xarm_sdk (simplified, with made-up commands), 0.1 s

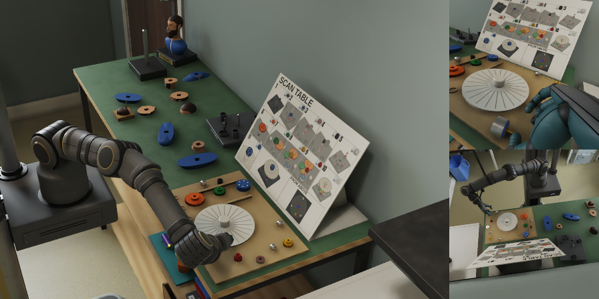R 318 -411 49, -5 55 -84, 100 10 0, 22, tips 14 15 91, 14 63 91, 5 37 63. Base. Camera -102 -1350 1037, 36 75 -56, 90 -44 0
arm.set_servo_cartesian([318.4, -410.6, 48.9, -180.0, -33.3, 95.6])
arm.set_gripper_position(230)
arm.move_thumb(14.1, 15.4, 90.7)
arm.move_index(13.8, 62.9, 91.4)
arm.move_middle(5.3, 36.6, 62.8)
base.move(0.0, 0.0, 0.0)

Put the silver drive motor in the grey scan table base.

arm.set_servo_cartesian([316.1, -387.0, 36.5, -179.7, -32.9, 97.0])
arm.set_gripper_position(228)
arm.move_thumb(14.2, 15.3, 90.7)
arm.move_index(13.8, 63.2, 91.5)
arm.move_middle(5.0, 36.4, 62.6)
base.move(0.0, -0.1, 0.0)
